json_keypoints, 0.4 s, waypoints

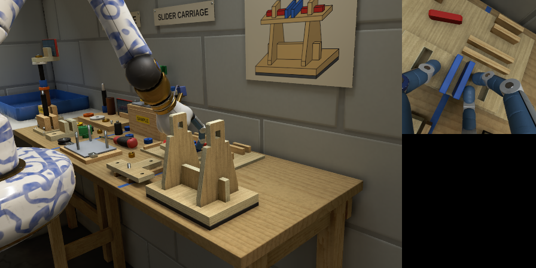R 532 15 48, 55 13 -83, 9 -99 -10, 38, tips 0 -53 147, 12 7 146, -12 7 146. Base. Camera 35 -722 331, 56 78 -27, 81 -59 -5
{"arm": {"points": [466.1, -0.8, 147.0, 529.3, 43.8, 50.8, 534.5, -13.5, 45.0], "thumb": [0.0, -53.0, 146.9], "index": [12.0, 7.1, 146.5], "middle": [-11.8, 7.1, 146.3]}, "base": [0.0, 0.0, 0.000]}

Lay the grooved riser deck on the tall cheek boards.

{"arm": {"points": [466.3, 0.6, 146.3, 530.0, 41.6, 49.8, 534.5, -8.5, 44.7], "thumb": [0.0, -44.5, 146.9], "index": [6.5, 3.6, 143.5], "middle": [-6.3, 4.1, 143.3]}}
